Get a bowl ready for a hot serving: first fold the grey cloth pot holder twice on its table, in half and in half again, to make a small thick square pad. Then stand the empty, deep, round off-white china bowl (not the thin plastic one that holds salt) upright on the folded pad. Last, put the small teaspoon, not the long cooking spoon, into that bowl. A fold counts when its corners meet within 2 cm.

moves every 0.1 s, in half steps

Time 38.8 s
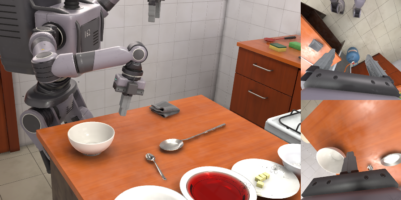C524 R479639526479598493595522524008e420599526 L506587667500600500522500598094e479545733

R495492428500516510540e508472502 Le500500500
R495488414500520512526e516468508
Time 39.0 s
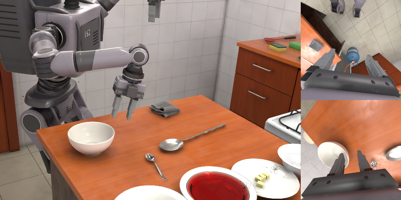C524 R478639518476597494595525518050e421596526 L506587667500600500522500598094e479545733

R495490424500516510500e520476508
R495492446500512506500e520486506
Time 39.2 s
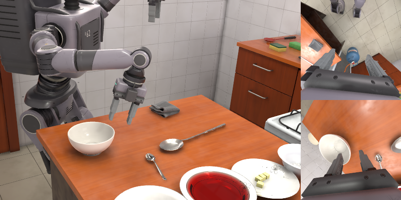C524 R478638511472596496595528513050e423594527 L506587667500600500522500598094e479546733

R496496470498506504500
hold
